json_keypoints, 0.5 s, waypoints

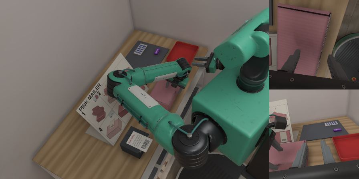R 461 -276 187, 91 33 -23, 34 -94 1, 31. L 471 -104 97, 23 8 -97, -91 -32 -25, 65. Base. Camera -123 524 1232, 52 -33 -79, -67 -73 -14
{"right": {"points": [351.8, -315.7, 214.7, 452.6, -251.7, 186.4, 470.2, -299.6, 186.7]}, "left": {"points": [443.2, -113.0, 213.2, 432.5, -117.4, 86.4, 510.0, -90.1, 107.2]}, "base": [0.0, 0.0, 0.000]}

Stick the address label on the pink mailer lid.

{"right": {"points": [351.9, -315.9, 258.7, 452.7, -251.9, 230.3, 470.3, -299.8, 230.6]}, "left": {"points": [443.3, -112.8, 257.2, 432.5, -117.2, 130.5, 509.9, -89.9, 151.2]}}
